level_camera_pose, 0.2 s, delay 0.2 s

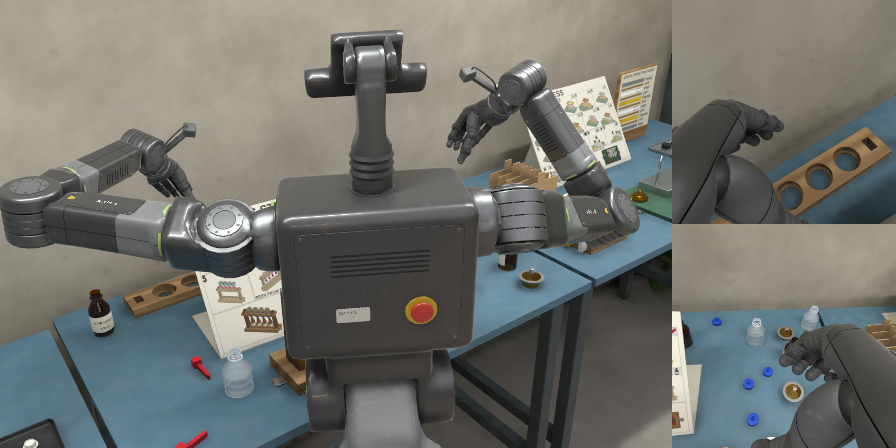R 240 533 1378, -42 91 -2, -6 0 100, 73, tips 15 3 124, 21 90 126, 4 91 125, -12 91 121, -28 92 108. L -358 635 1405, 39 91 16, 38 0 -93, 96, tips 15 11 123, 21 -105 124, 4 -106 126, -13 -106 122, -27 -101 104. Base. Camera 910, -2 45 89, 100 4 0
R560633595458591498494500600073t500500500i500500500m500500500r500500500l500500500 L411659601539591516538500407096t500500500i500500500m500500500r500500500l500500500 B500500500

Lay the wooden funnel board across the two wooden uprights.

Rt500499500 L401682605538591519546500411096r500501500l499498499
